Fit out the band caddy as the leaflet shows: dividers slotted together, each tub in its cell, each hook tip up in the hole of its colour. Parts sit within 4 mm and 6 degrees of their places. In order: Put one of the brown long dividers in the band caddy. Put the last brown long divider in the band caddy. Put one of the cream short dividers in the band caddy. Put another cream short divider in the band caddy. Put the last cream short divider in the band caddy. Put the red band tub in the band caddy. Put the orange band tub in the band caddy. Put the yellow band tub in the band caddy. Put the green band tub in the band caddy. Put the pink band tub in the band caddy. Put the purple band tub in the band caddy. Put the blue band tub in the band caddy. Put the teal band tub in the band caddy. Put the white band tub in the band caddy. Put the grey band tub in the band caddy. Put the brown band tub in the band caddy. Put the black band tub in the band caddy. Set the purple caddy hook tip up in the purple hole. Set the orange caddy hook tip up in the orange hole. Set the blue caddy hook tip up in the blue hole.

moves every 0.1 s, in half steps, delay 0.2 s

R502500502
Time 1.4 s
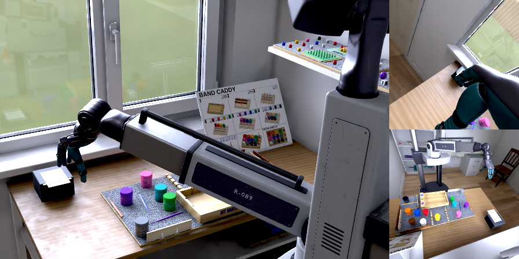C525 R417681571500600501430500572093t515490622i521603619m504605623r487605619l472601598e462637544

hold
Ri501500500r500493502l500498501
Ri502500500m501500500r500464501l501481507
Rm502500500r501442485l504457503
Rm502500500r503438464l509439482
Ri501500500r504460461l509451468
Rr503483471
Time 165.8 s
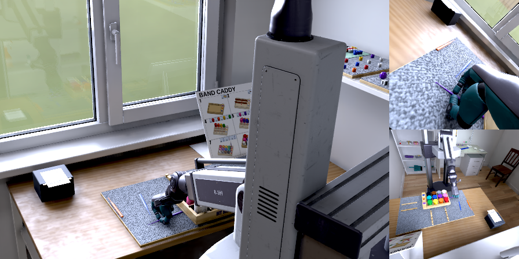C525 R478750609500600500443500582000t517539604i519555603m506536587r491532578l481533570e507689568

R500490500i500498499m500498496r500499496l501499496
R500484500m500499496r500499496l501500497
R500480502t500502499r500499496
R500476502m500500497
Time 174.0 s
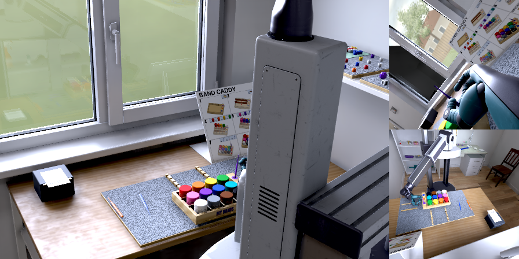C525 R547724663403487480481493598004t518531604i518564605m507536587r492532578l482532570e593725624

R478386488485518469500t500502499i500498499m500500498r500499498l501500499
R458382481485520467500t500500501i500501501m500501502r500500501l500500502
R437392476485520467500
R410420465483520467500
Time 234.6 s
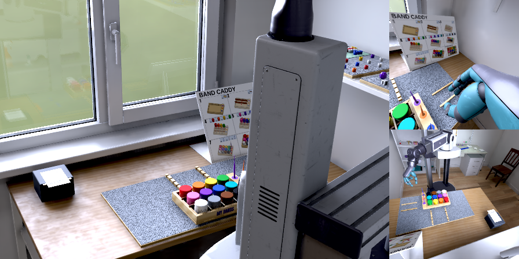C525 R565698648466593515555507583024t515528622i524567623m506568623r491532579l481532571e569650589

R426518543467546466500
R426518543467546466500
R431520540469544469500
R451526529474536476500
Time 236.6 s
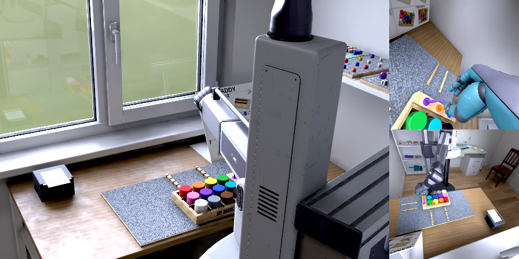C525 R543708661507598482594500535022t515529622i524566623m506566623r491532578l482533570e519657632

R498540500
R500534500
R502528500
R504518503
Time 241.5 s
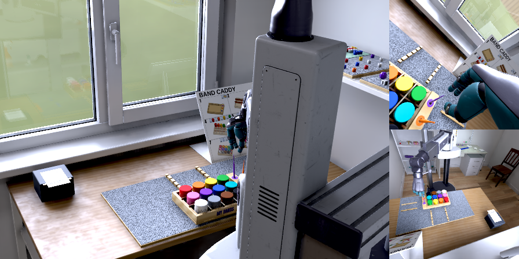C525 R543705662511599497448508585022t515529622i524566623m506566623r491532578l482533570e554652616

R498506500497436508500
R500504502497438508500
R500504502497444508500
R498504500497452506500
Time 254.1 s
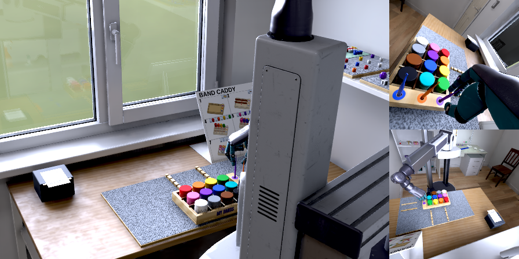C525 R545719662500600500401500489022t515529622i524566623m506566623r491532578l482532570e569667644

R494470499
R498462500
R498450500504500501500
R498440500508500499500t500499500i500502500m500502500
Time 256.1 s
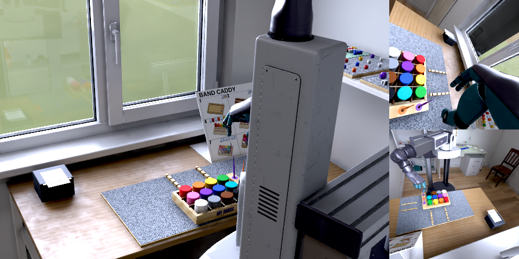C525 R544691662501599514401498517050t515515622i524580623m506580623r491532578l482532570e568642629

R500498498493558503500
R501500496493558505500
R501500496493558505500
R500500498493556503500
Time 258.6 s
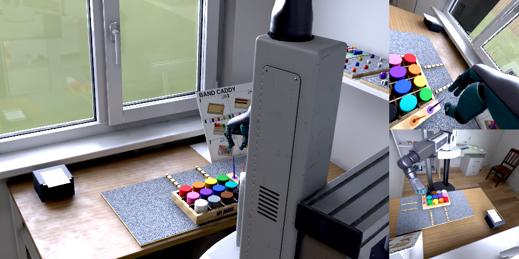C525 R543703661500600501412500547022t515528622i524566623m506565622r491532578l482532570e565652626

R498546500498494500500r500500501
R500554500
R500554500
R502550500
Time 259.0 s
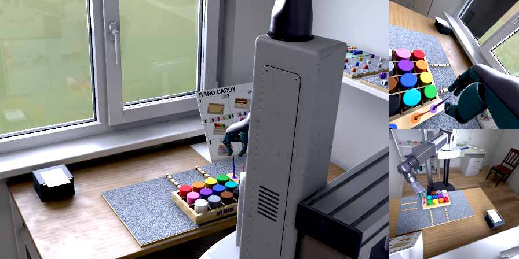C525 R542711661500600500407500537022t515529622i524566623m506566623r491531578l481532570e566659629

R504540501
R504526501
R504514499
R504506499
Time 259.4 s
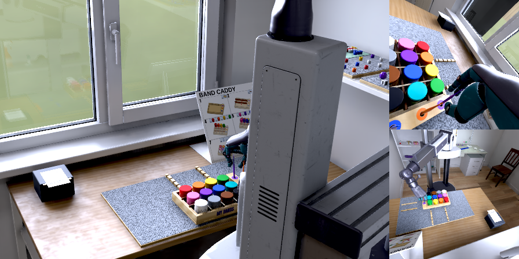C525 R543722661500600500407500537022t515529622i524566623m506566623r491531578l481532571e567668629

hold
hold
hold
R500498502
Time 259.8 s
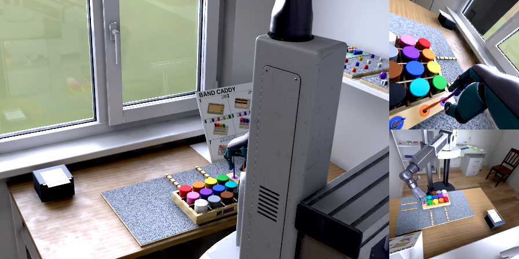C525 R544724661500600500407500537022t515529622i524566623m506566623r491531578l481532571e568670629

R504498503
R506500501
R504500501
R504500501
R504500499
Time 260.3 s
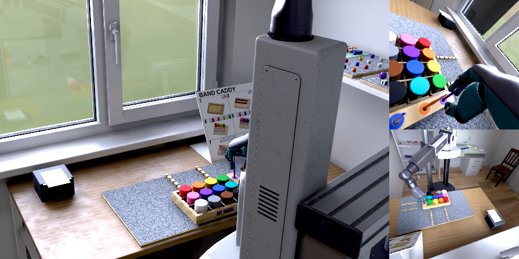C525 R545724661500600500407500537022t515529622i524566623m506566623r491531578l481532571e569670629

R504500499
R504500501
hold
hold
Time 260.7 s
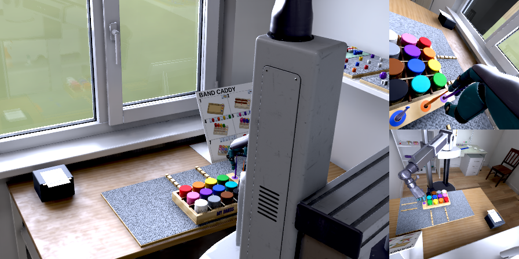C525 R547724661500600500407500537022t515529622i524566623m506566623r491531578l481532571e570670629

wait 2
R500500500500500498500
hold
R500500500
hold
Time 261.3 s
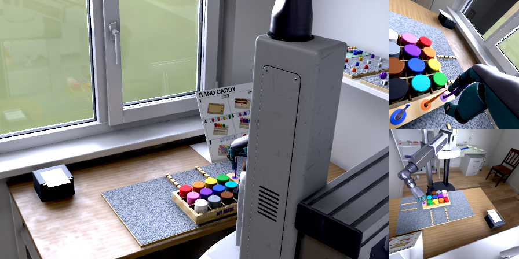C525 R547724661500600500407500537022t515529622i524566623m506566623r491531578l481532571e570670629

hold
hold
R498494500
R498488500
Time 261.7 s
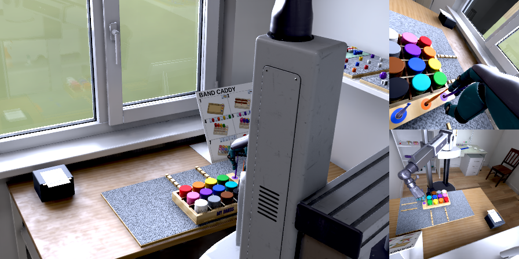C525 R547724661500600500407500537022t515529622i524566623m506566623r491531578l481532571e570670629

R498484502
R498482502
R498482500
R496482499
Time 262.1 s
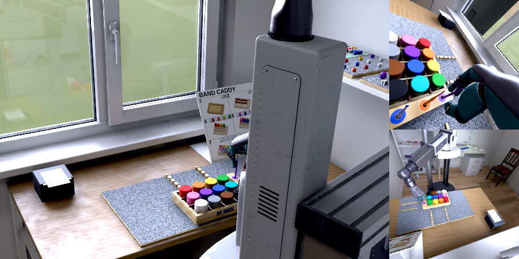C525 R547721661500600500407500537022t515529622i524566623m506566623r491531578l481532571e570668629

R494482501
R492482501
R488478502
R488472502
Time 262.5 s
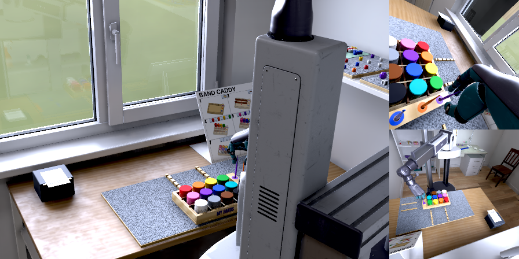C525 R547717661500600500407500537022t515529622i524566623m506566623r491531578l481532571e570665629

R490464500
R494456501500502500500
R496452501500506500500
R498452500500512500500t500498500i500502500m500502500
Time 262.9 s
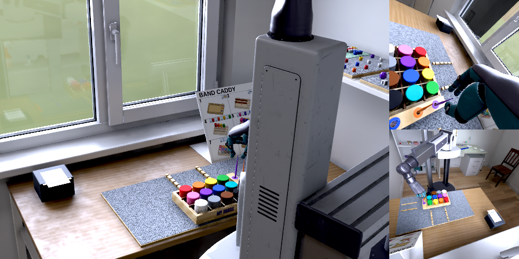C525 R545710661501600500407500537022t515529622i524566623m506566623r491531578l481532571e568659629

R498454500500522502500t500496500i500504500m500504500
R500458498500530502500t500498500i500502500m500501500
R502464498500534500500t500496500i500504500m500503500
R501470496500534498500t500498500i500501500m500501500
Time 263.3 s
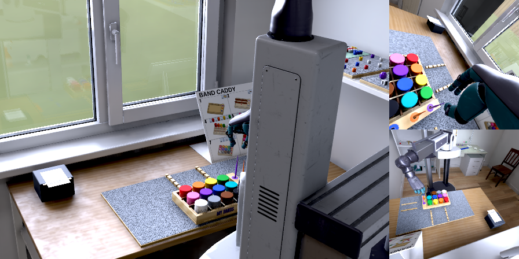C525 R544700661500600500413500549027t515527622i524568623m506569623r491531578l481532571e567651626

R500476498500536500500t500495500i500505500m500505500
R500480498500536500500t500493500i500507500m500507500
R498484500500536500500t500491500i500509500m500509500
R498486500500536498500
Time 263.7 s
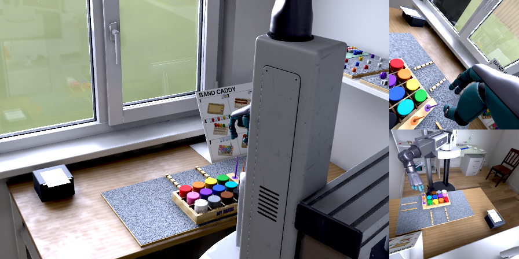C525 R545694660500600500426500568032t515524622i524571623m506571623r491531578l481532571e565645619

R498490500500534498500
R498492500500532500500
R498494500500528500500
R498496500500524500500
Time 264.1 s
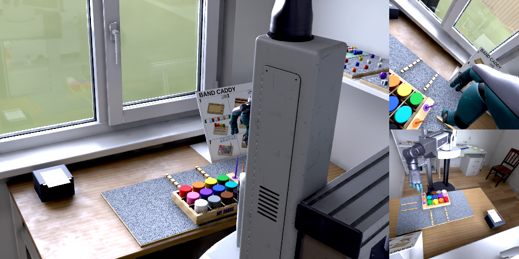C525 R545691660500600500450500586049t515516622i524579623m506580623r491531578l481532571e560642613

R498498500500514498500
hold
hold
hold
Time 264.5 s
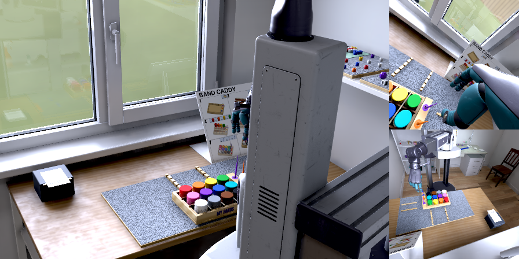C525 R545690660500600500463500593049t515515622i524580623m506580623r491531578l481532571e557641610

hold
hold
hold
hold
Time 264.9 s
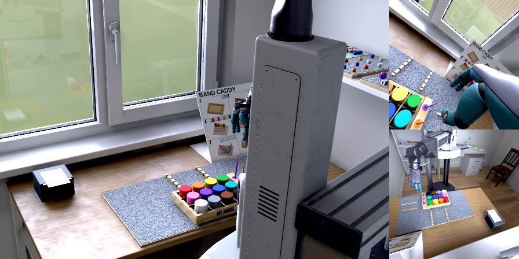C525 R545690660500600500463500593049t515515622i524580623m506580623r491531578l481532571e557641610

hold
hold
hold
hold
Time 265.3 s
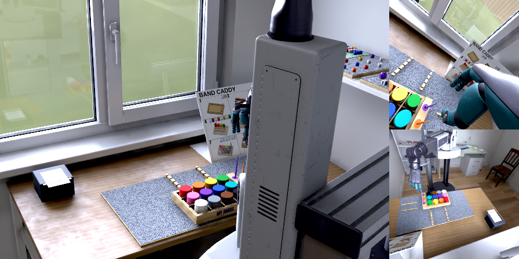C525 R545690660500600500463500593049t515515622i524580623m506580623r491531578l481532571e557641610

done
